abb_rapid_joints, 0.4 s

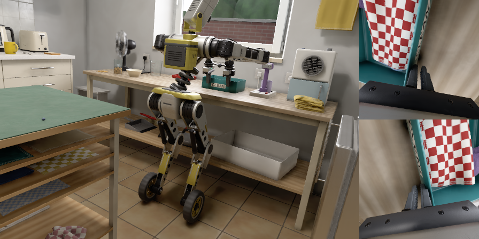R joints 83 32 -92 101 72 -82 -19, 472 -102 841, 21 0 -98, 98 0 21, 9. L joints 75 25 -81 98 -115 90 161, 472 63 840, 21 1 -98, -98 0 -21, 9. Torso joints 348. Base. Camera -1423 -845 1121, 82 49 -28, 53 -84 8
T_ROB_R: MoveAbsJ [83.2,32.0,-92.2,101.4,71.7,-81.7,-18.8], vmax, fine, tool0;
T_ROB_R: g_MoveTo 9.2;
T_ROB_L: MoveAbsJ [74.6,24.7,-81.5,97.8,-115.1,90.3,161.4], vmax, fine, tool0;
T_ROB_L: g_MoveTo 9.1;
Set_torso [347.7];
Set_base [0.0,0.0,0.0];

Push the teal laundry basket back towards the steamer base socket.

T_ROB_R: MoveAbsJ [83.1,30.5,-91.9,97.0,70.6,-80.2,-21.4], vmax, fine, tool0;
T_ROB_R: g_MoveTo 9.7;
T_ROB_L: MoveAbsJ [74.9,23.8,-81.4,93.6,-116.4,88.2,158.5], vmax, fine, tool0;
T_ROB_L: g_MoveTo 9.6;
Set_base [-0.2,0.0,0.0];
